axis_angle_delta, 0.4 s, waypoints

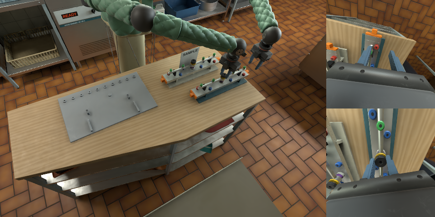R 742 415 118, 0 0 -100, 93 36 0, 31. L 744 613 149, 0 0 -100, 99 16 0, 49. Base. Camera 1357 -246 938, -50 22 -84, 33 94 5

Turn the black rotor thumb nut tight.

right position: 0.2 -0.1 0.1; rotation: 0.00 0.00 -1.00 21.9; gripper: 0.0
left position: 0.0 0.0 0.0; rotation: -0.88 0.23 -0.41 0.2
base: 0.0 0.0 0.0
